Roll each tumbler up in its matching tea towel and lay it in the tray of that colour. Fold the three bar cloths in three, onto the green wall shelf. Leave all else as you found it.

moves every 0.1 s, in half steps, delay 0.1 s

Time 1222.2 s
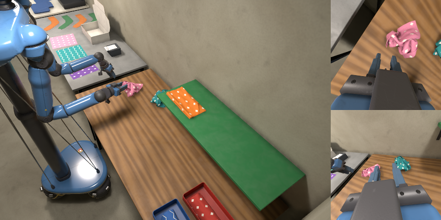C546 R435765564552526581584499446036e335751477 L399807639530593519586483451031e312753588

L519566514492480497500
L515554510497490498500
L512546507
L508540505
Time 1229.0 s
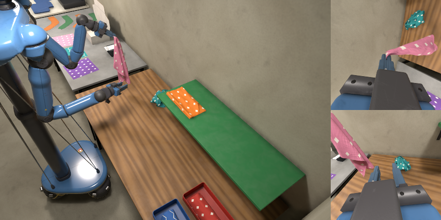C546 R435765564552526581584500446036e335751477 L417705625578558525446582479002e338743596

hold
hold
hold
hold
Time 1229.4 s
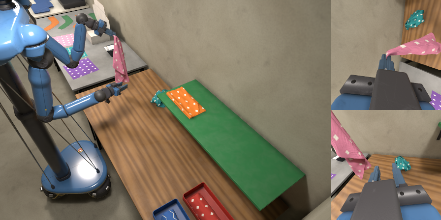C546 R435765564552526581584500446036e335751477 L418704625578558524445582483002e340742597

hold
hold
hold
hold
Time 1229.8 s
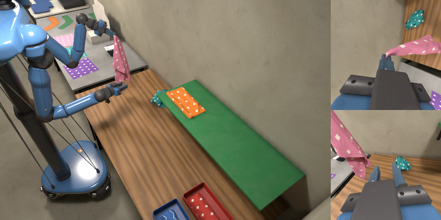C546 R435765564552526581584499446036e335751477 L417704625578558524445582483002e340742597

hold
hold
hold
hold
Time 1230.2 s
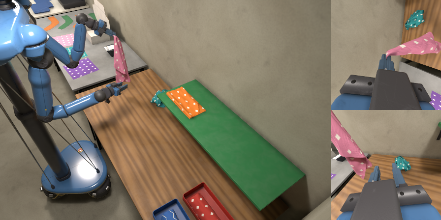C546 R435765564552526581584499446036e335751477 L418704625578558524445582483002e340742597

hold
hold
hold
hold
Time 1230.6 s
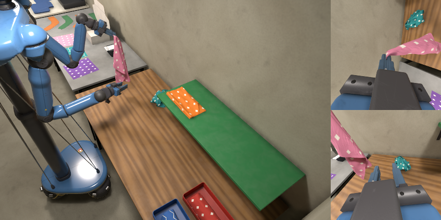C546 R435765564552526581584499446036e335751477 L417704625578558524445582483002e340742597

hold
hold
hold
hold
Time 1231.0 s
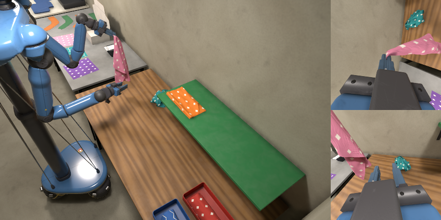C546 R435765564552526581584499446036e335751477 L417704625578558524445582483002e340742597

hold
hold
hold
hold
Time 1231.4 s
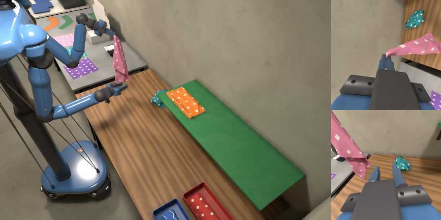C546 R435765564552526581584499446036e335751477 L417704625578558524445582483002e340742597

hold
hold
hold
hold
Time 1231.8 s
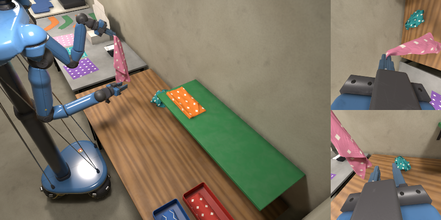C546 R435765564552526581584499446036e335751477 L417704625578558524445582483002e340742597

hold
hold
hold
hold
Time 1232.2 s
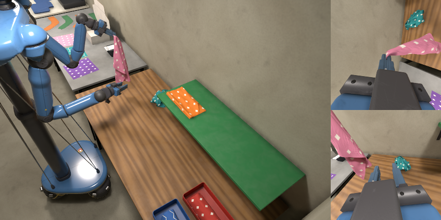C546 R435765564552526581584499446036e335751477 L417704625578558524445582483002e340742597

hold
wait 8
R498500503 L500498500495494497500
R494500506501500498500 L500498500487488494500
R493498507503498499500 L498498499481484493500
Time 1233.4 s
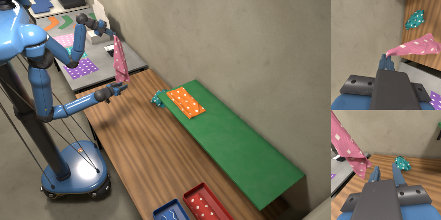C546 R435765564552526581584500446036e335751477 L418704625578557525446582481002e340742597

R492498509503498499500 L498500499475478491500
R491498511 L500500500473476490500
R491498511504500498500 L500500500474476489500
R491498511504498498500 L500500500474476489500
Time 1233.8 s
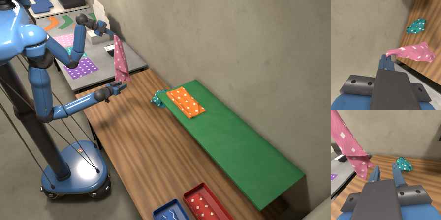C546 R433765566552524582585500447036e335751476 L417704625578557527456580459002e339742596

R491498511503498499500 L500498500473476490500
R490498512503498499500 L500498500471476489500
R490498512504498498500 L500500500471476489500
R491498511 L498500499473476490500
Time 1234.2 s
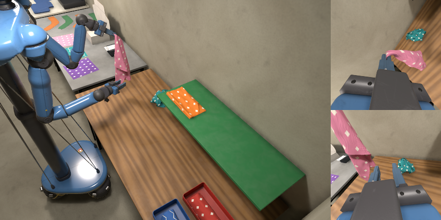C546 R431764569551522583585500448036e336751475 L418703625577556529472572436002e340742595

R491500511501498498500 L498498499473476490500
R491498511503498499500 L500498500473478490500
R491498511504498498500 L500500500474476489500
R491498511 L500500500474476489500
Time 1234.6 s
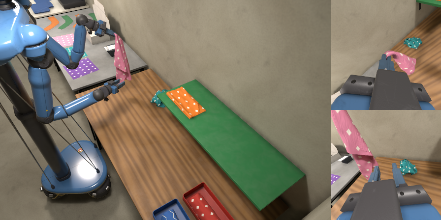C546 R430764571550519584586500449036e336751474 L417703625576557531490558419002e340742595

R491498511503500499500 L498500499473476490500
R491498511503498499500 L498500499473476490500
R489498510504498498500 L500500500472478487500
R491498511 L500498500474478486500
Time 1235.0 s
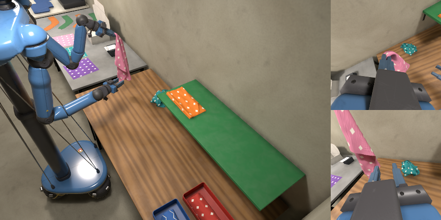C546 R428764574549517585586500450036e337751473 L417704625575557534510541409002e341742594

R490500512503498499500 L500498500472478487500
R490498512503498499500 L500500500472478487500
R491498511503498499500 L500500500474478486500
R491498511504498498500 L500500500474478486500
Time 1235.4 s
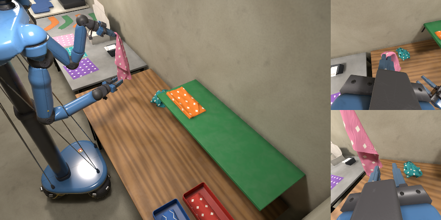C546 R425764576549515586587501451036e337751473 L417704625574557535529519406002e341742594

R491498511 L498498499472478487500
R491498511501500498500 L498498499474478489500
R491498511504498498500 L500500500474476489500
R489498510 L500500500474476486500
